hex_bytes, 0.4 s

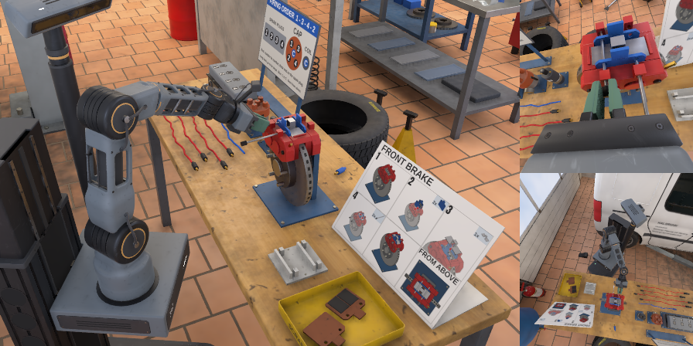R 0 745 1278, 76 55 34, 41 0 -91, 11. Base. Camera 1034, 0 58 81, 100 1 0

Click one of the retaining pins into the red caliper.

853801884800800800FFD800800800
